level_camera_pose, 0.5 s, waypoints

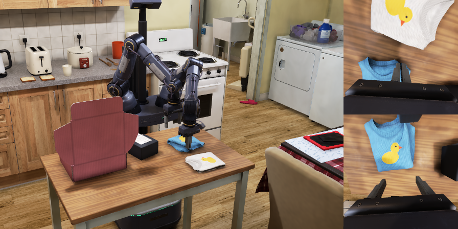R 33 840 1886, 0 100 1, -78 0 -62, 83. L 117 903 1741, 0 100 0, -78 0 -62, 3. Base. Camera 943, 1 38 92, 100 -3 0
R508710721500600501422500438083 L529726685500600500422500438003 B500500500

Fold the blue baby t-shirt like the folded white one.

L525726684500600500422500438006
